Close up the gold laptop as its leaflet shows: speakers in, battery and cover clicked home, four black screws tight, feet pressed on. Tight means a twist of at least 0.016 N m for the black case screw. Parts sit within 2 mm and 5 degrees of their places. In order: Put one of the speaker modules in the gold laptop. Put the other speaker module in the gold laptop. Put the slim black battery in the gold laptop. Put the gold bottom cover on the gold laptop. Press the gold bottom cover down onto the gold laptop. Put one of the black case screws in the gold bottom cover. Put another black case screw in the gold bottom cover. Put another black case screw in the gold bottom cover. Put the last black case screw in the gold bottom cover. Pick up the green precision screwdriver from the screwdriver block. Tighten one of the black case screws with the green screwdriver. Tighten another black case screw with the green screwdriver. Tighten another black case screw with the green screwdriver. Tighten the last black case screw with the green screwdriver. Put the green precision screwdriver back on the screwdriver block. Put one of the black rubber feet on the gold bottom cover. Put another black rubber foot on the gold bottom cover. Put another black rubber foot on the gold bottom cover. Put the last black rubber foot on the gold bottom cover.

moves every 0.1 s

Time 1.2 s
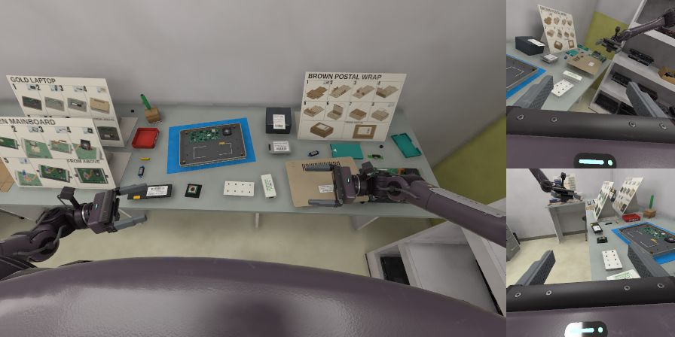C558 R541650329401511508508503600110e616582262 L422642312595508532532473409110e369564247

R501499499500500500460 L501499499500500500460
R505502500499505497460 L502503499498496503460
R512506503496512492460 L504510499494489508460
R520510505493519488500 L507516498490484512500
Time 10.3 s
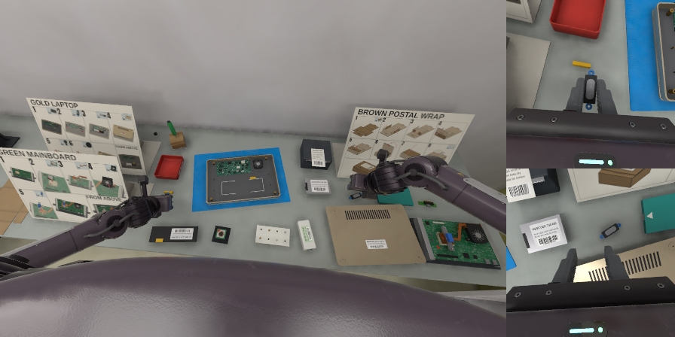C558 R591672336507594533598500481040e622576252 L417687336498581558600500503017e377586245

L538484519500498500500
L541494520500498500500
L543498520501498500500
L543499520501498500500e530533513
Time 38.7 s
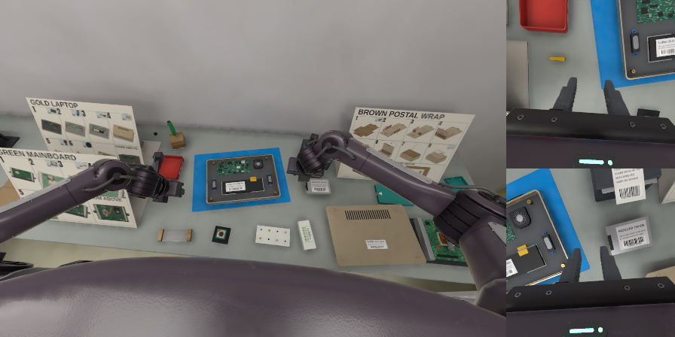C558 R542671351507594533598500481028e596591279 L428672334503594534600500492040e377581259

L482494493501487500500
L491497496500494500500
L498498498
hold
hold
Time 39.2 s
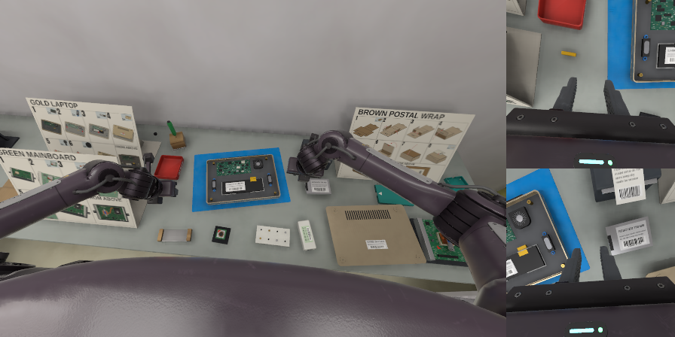C558 R542671351507594533598500481028e596591279 L425671332500594534600500500040e374577257

hold
hold
hold
L501499498
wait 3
B500497500
B500489500
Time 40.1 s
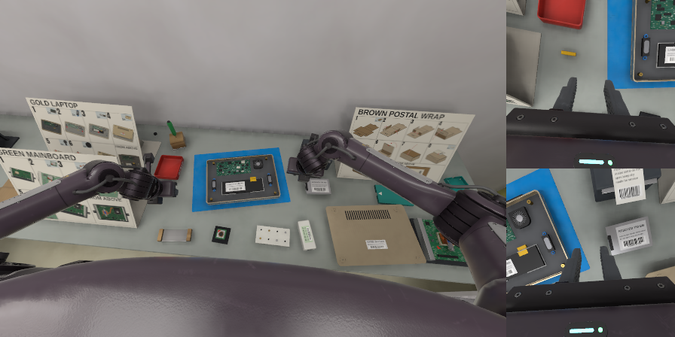C558 R543671351507594533598500481028e596591279 L425671332500594534600500500040e375577257

L502499499 B501477500
B502466500
B502456500
B501448499
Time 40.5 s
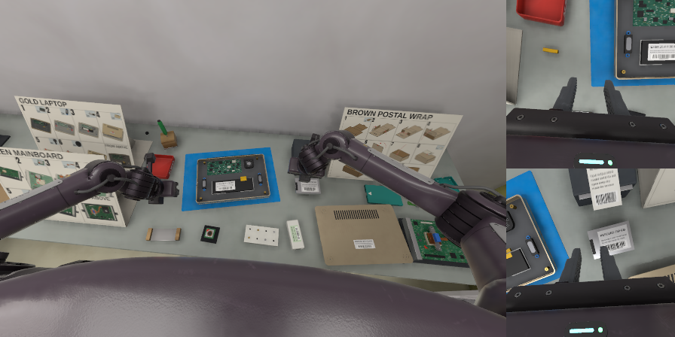C558 R544671351507594533598500481028e598591279 L426671332500594534600500500040e376577257

B502443499
B502441500
B502441500
B502443500
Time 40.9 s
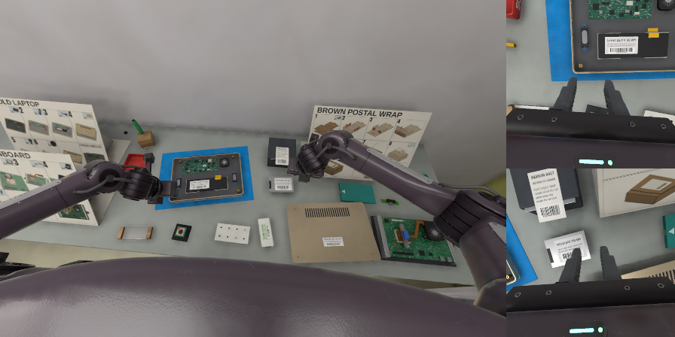C558 R542671351506594533598500481028e596591279 L425671332500594534600500500040e374577257

B502448500
B501454500
B501463500
B501474500
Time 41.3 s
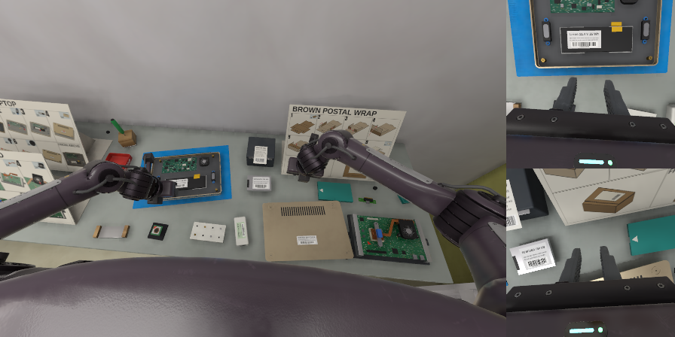C558 R542671351506594533598501481028e594591279 L424671332499594534600501500040e373577257

B501486500
hold
hold
hold
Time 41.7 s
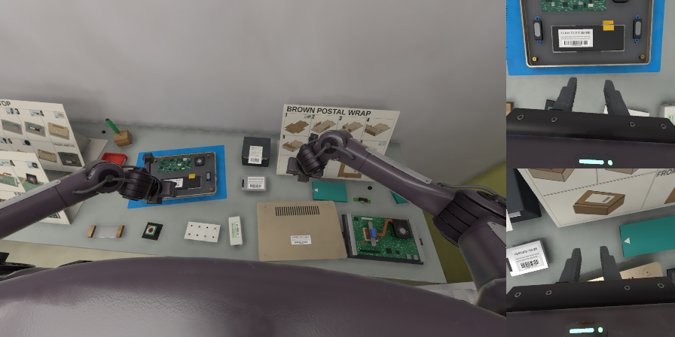C558 R542671351506594533598500481028e595591279 L424671332500594534600500500040e374577257

hold
hold
hold
hold
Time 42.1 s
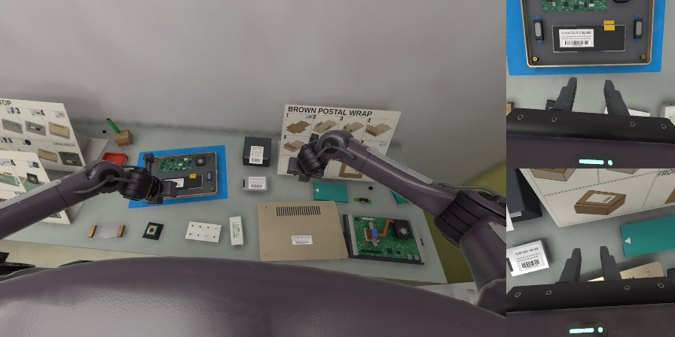C558 R542671351506594533598500481028e596591279 L425671332500594534600500500040e374577257

hold
hold
hold
R507502487499498501540 L517500494500500500540
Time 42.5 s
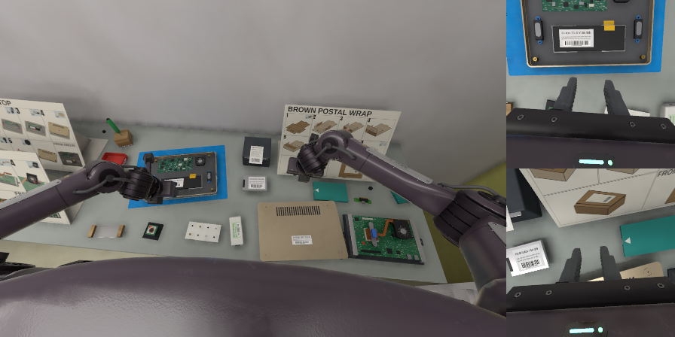C558 R542671351507594533598500481028e596591279 L425671332500594534600500500040e375577257

R515505474499496501540 L535501489499500499540
R522508465498495502540 L546501485499499499540
R524509460498494503540 L552502483499499499540
R524509458498494502540 L552503484498500499540
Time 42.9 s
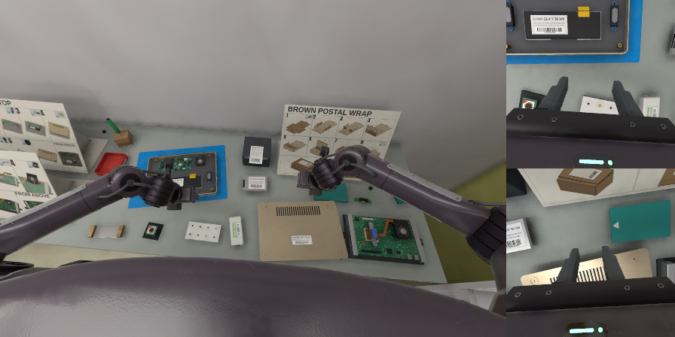C558 R550674337502595531599502488040e607589268 L443672327501595533600498501073e380588259

R523509458497494502540 L552503484498500499527
R522510459497493502540 L551503484
R522510459497493502531 L551504484498500499500
R520508463498495502500 L551503484498499499500
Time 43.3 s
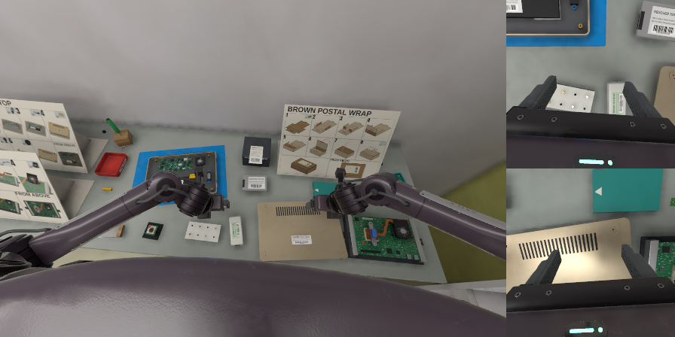C558 R560679319496596527600505498098e618582255 L466674320502595530600497501100e394603263

R517507468498496502500 L552503484498499499500
R513505476498496501500 L551503484499500498500e541525500
R508503484499497501500 L551503484499500498500e540522500
R503501492 L550504483498500499500e541518503
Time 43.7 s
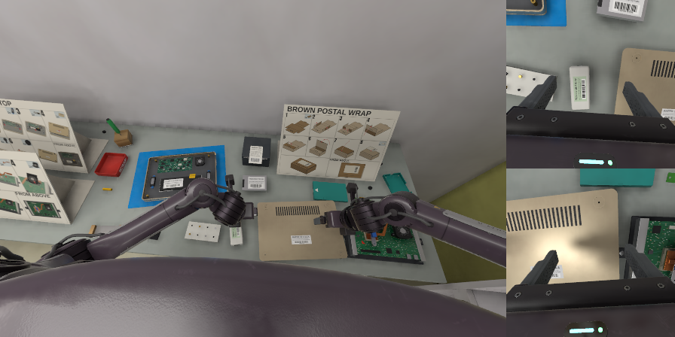C558 R566681308492597524600507503100e622577247 L489675313504596528600495502100e411614264

L549503484498499499500
L544506486499499498500
L536509488499500498500
L522510492
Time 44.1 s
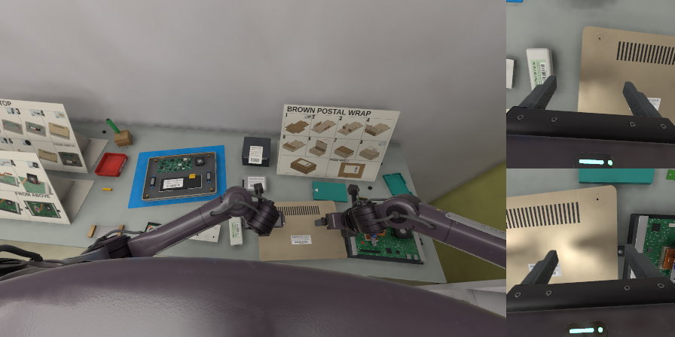C558 R566682308492597524600507503100e622577247 L508679307505597525600494503100e426618268

L511510495
L503506498
hold
hold
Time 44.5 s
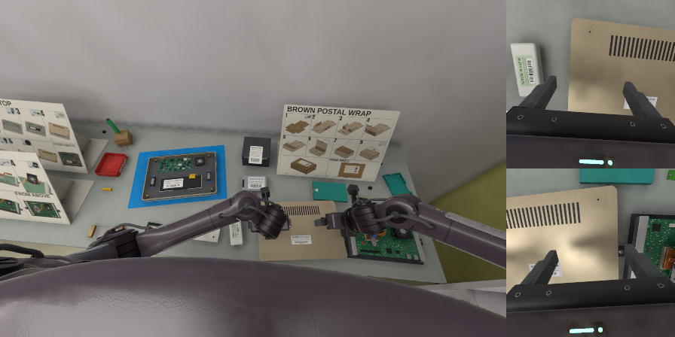C558 R566681308492597524600507503100e622577247 L512681306506597525600493503100e427617271

hold
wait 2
R498499499
L498500499
hold
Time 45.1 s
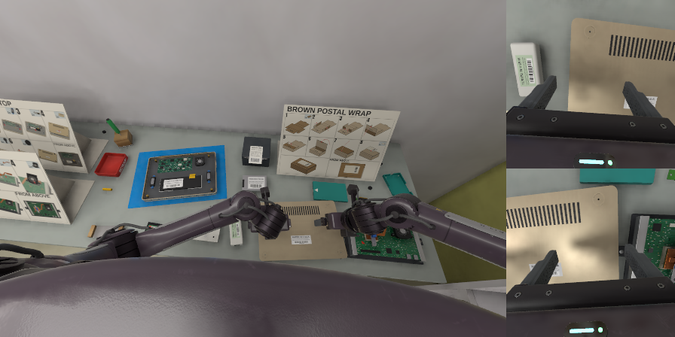C558 R566681308492597524600507503100e622577247 L512682306506597525600493503100e427617271

hold
hold
R502512499 L502512499
R504525498500501500500 L505524499
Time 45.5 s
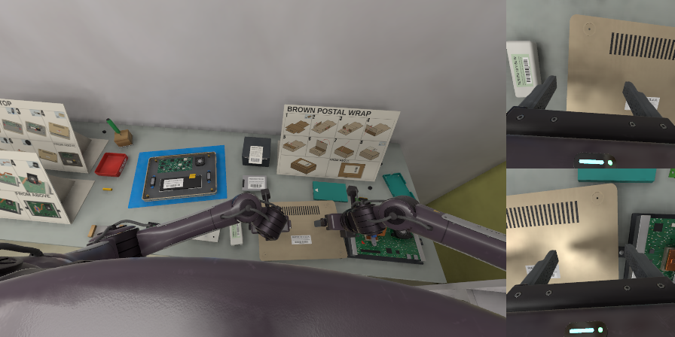C558 R567685308492597524600507503100e622578247 L513686306506597525600493503100e427617273

R502525499 L502524501
R500517499 L501517501
R497508498 L501509499
R494502499 L504502498
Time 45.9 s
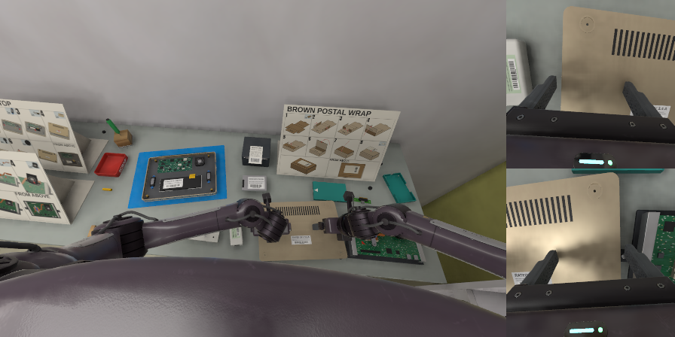C558 R566692307492597524600508503100e620582248 L514692306506597525600494503100e428615277

R494499499 L505499499
R495499499 L504499500
R494499499 L504499500
R493499500 L504499500
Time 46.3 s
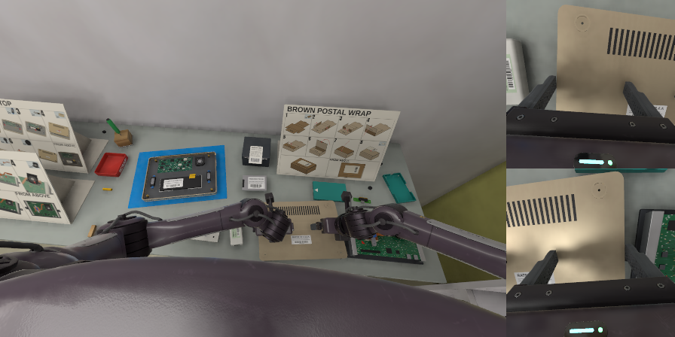C558 R565692307493597524600506502101e619582249 L515692306505597525600494503101e430615277

L504499499
hold
hold
R493493499 L504493498
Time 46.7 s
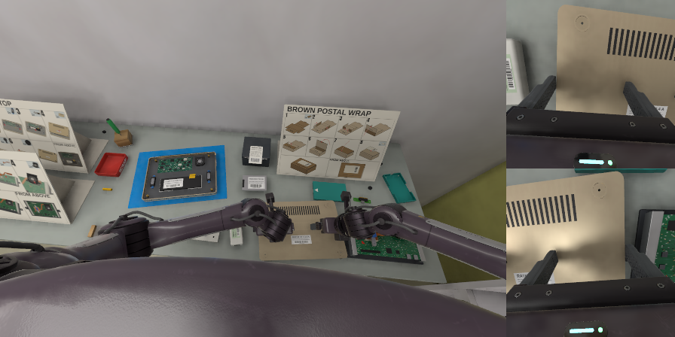C558 R565692307494597524600506502101e619583249 L515692306504597525600495503102e431615277

R493487499 L504487499
R490481501 L501480500
R486476502 L497476501
R479473505 L490473504
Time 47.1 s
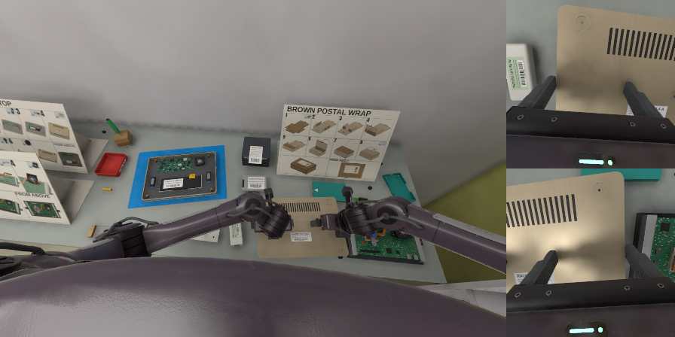C558 R563684308494597524600506502101e620580248 L513684307504597525600495503102e429617274

R472473509 L483472508
R471475509 L482475509
R475479507 L485479507
R481484505 L491484504
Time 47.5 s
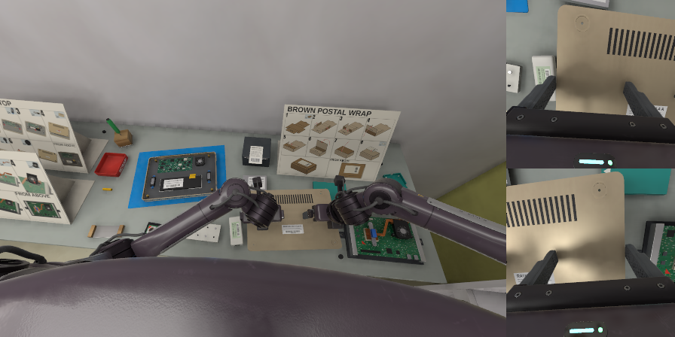C558 R555675312494597524600506502101e619582253 L505675311505597525600494503102e428619265

R486489503 L496489502
R489494500 L500493500
R492497499
hold
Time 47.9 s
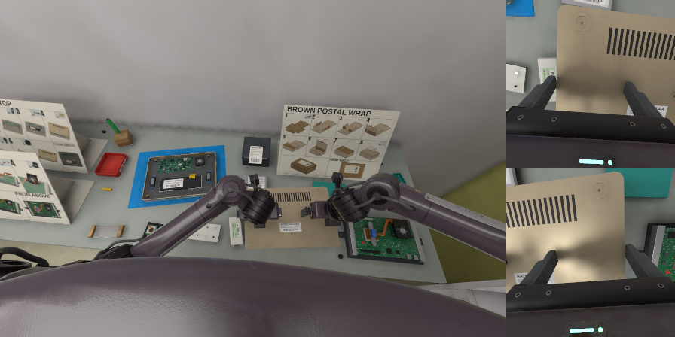C558 R553673313494597524600506502101e617582255 L504673312504597525600495503102e428620262

hold
hold
B504507506
B510518517
B516530528
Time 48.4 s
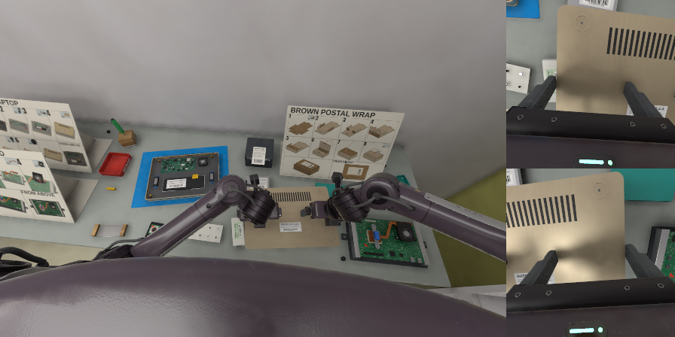C558 R552673314493597525600506502102e615582257 L502673313504597525600495503102e426620264

B521540537
B525548544
B526552548
B526553548
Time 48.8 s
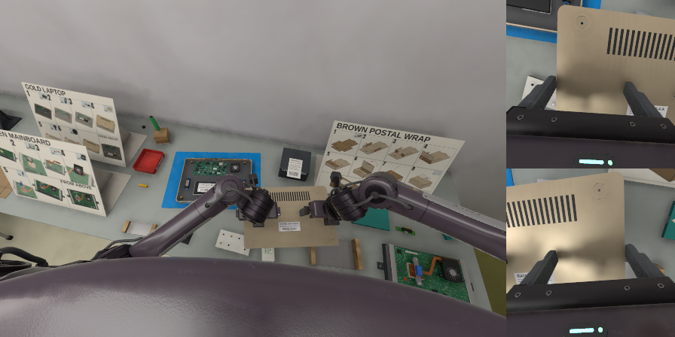C559 R552673313494597524600506502101e617583255 L503673312504597525600495503102e428620261

B525549545
B522543540
B518535533
B512524523
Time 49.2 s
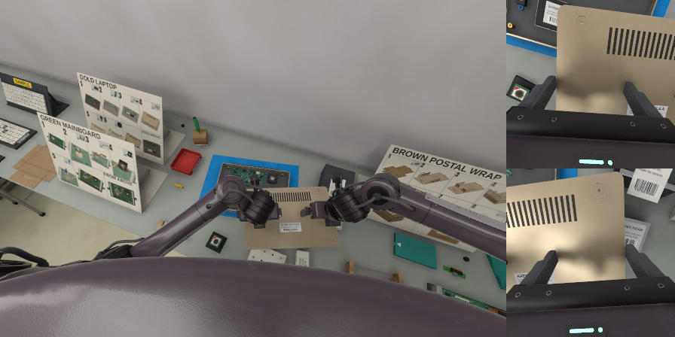C559 R554673312494597524600505502101e619582254 L504673311505597525600494503102e430620261

B506511511
hold
hold
hold
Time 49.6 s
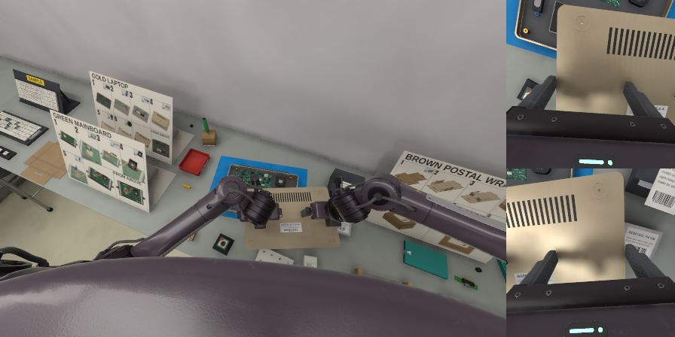C558 R554673313494597524600506502102e618582255 L504673311504597525600495503102e429620262

hold
hold
hold
hold
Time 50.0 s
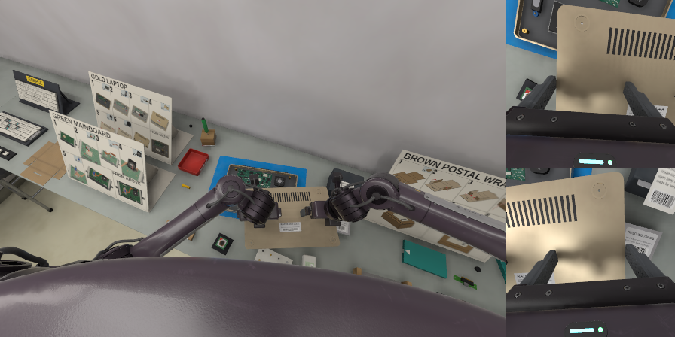C558 R553673313494597524600506502101e618582255 L504673312504597525600495503102e429620262

hold
hold
hold
R488498498 L508497499
